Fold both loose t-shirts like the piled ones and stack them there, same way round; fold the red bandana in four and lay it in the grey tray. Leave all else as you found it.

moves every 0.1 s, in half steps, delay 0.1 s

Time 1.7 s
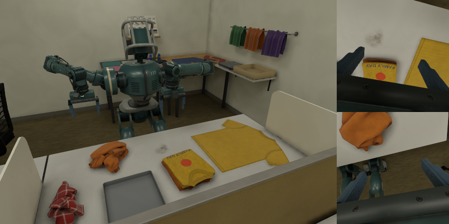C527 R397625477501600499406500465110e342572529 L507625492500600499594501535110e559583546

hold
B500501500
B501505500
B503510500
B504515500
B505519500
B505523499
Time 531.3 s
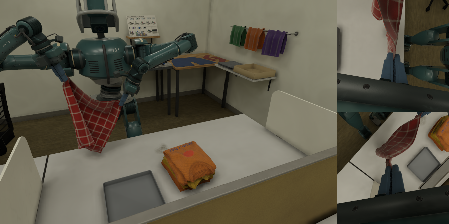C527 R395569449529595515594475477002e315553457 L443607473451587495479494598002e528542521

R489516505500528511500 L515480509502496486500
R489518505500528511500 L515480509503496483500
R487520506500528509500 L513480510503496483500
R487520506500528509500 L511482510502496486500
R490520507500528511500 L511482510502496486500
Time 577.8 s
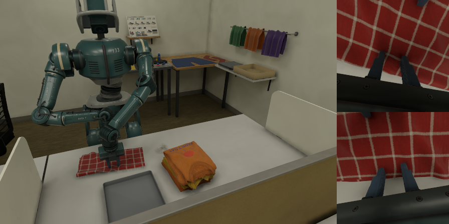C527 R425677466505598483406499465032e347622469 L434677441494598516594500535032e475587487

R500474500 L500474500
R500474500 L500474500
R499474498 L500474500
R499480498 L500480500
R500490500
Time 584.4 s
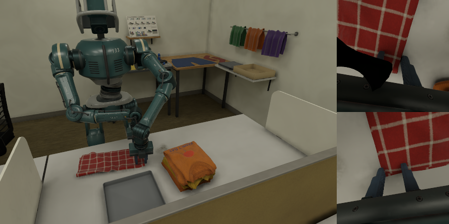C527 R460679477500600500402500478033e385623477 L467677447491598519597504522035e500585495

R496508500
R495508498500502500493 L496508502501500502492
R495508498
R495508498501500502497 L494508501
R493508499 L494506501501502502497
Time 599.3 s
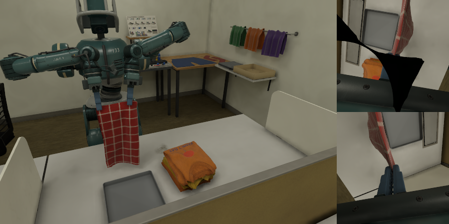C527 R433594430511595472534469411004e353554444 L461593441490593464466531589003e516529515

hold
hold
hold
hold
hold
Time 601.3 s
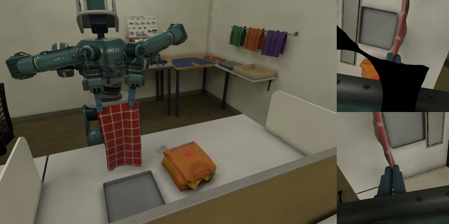C527 R436592423507598482535481408004e359554444 L464591434487596475465519592003e513532510

R506500475509502505500 L513502479510500502500
R506500475509502505500 L513502479510500502500
R506500475509502505500 L513502479510500502500
R508502474509502505500 L512502477512500501500
R508504474507502506500 L514504476510500502500
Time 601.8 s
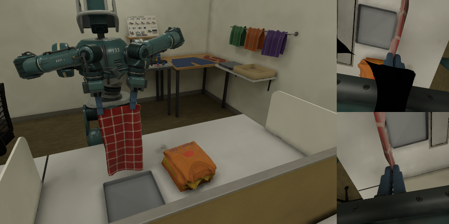C527 R438592417504600491535490407004e366553445 L466591428484597484465510593003e509535504

R508506474507502506500 L514506476510500502500
R508506474506500504500 L513508479507500501500
R508510473508500503500 L513510479507498501500
R506512475508502503500 L513512479510498502500
R507512477507502506500 L513514479510500502500
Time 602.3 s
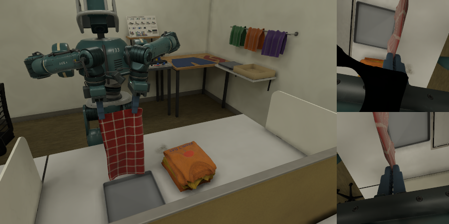C527 R441593411501600499536499407004e375554446 L469592422482598491463501593003e504539499

R505514478507500506500 L512516482507500501500
R504516481 L511518484505500502500
R503520483503502501500 L509520485504500500500
R502524484503502501500 L509524485
R502526484 L508528488502500499500
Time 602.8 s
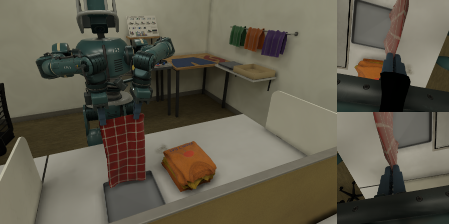C527 R443596407499600503536504407004e384555449 L471596418479598496463496593003e497545493

R502526484 L510528487
R503526483496502502500 L511526484499500498500
R504524479491502500500 L510524483494502496500
R504524479490500498500 L510522483491502495500
R504524479488500497500 L512522482489500494500
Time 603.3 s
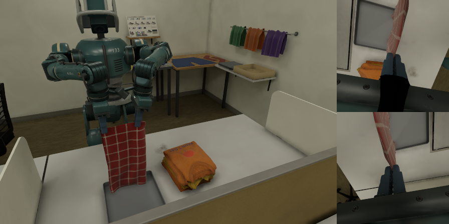C527 R444603402499600501536501407004e388557450 L472602413480598494464498593003e494549491

R505522478488502497500 L513524479489500494500
R505520476488502497500 L513522479489500494500
R505520476489502496500 L513520479489500494500
R504518479490502498500 L510518483491500495500
R501514482493502499500e496500502 L510514487494500496500
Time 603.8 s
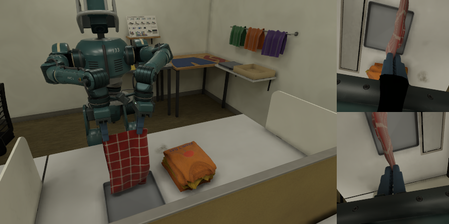C527 R446608397503600491536491407004e387560450 L474607408484598484464509593003e495551491

R500510489496500500500 L508510492497500497500
hold
hold
hold
hold
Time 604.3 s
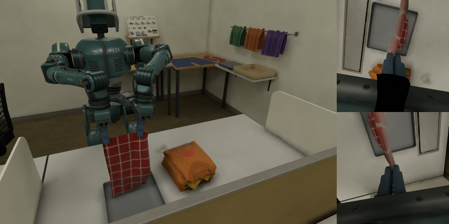C527 R447609395504599489536488408004e387560450 L475608406485597482464511592003e495552490

hold
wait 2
R497502497498502501500 L504502500499500498500
R499506492496502500500 L506506495495500498500
R502512486490502498500 L508512488491502495500
R506520480487502495500 L512520482489502494500
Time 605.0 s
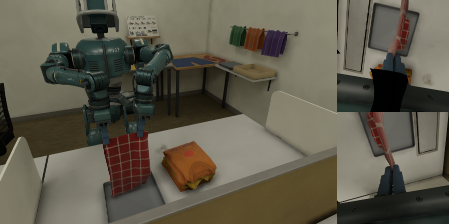C527 R447609395505599488536487408004e387560449 L475608406486597480463513592003e496552491

R506524475484500494500 L512524477483500492500
R508524473482500493500 L513524475482500493500
R508524473480502494500 L513524475482500493500
R508524473482502493500 L513524475481500491500
R508526473482500493500 L512526473481500491500
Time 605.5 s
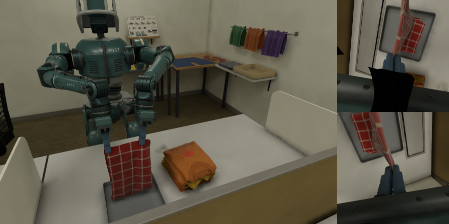C527 R450615388510595472534470411004e383563448 L477614399491593465465530589003e498553491

R508524473482500493500 L510524474482502493500
R508524474482502493500 L511524475482502493500
R508524474482502493500 L511524475481500491500
R508524474482500493500 L511524475481500491500
R506524475482500493500 L509524476483500492500
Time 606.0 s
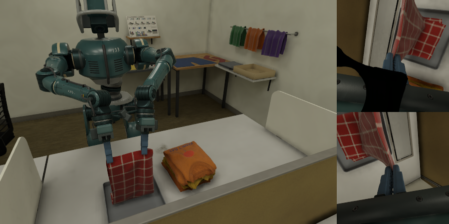C527 R452620382516589458532455416004e381568447 L480619393497587451468545583003e499556491

R507524477482500495500 L510522478484500494500e493508494
R507522477485500496500e505510502 L510522478484500494500
R509522476484500494500 L512520477484500494500
R509520476484500494500 L512522477484500494500
R505524478486500493500 L510524478486500493500
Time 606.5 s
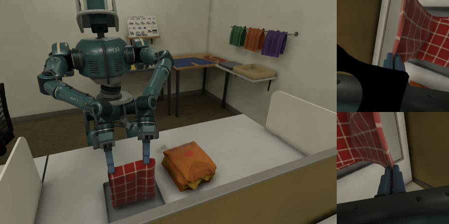C527 R454627375521580444529440425004e381571447 L482626386502578438471560575003e497559490

R505522478486500493500 L508524479486500493500
R507522477485500496500 L510522478484500494500
R507522477485500496500e512512508 L510522478484500494500e495536498
R508522479484500494500e511520506 L510522478484500494500e497540499
R507522477484500494500 L508524479484500494500e494540501
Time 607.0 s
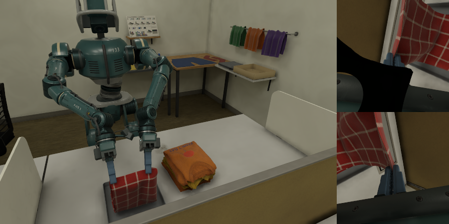C527 R456633369525571434526429434004e383576449 L484632381506569428475571566003e495565489

R506524480484500494500 L510522478484500494500e488538499
R506522480484500494500 L510522478486498493500e481540497
R508520479487500495500 L508522479487498495500e478540499
R507518482489502496500 L508518483487500495500e484538498
R505514487489502496500 L505514487489500496500e483524501
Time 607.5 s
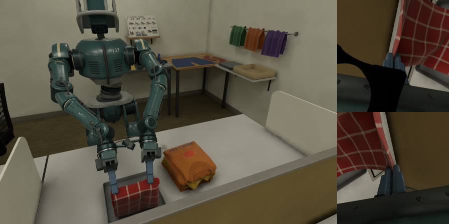C527 R458639364528560426522420444003e388583452 L486638375509559420479580556003e491576488

L504508494e488514499
hold
hold
hold
hold
hold
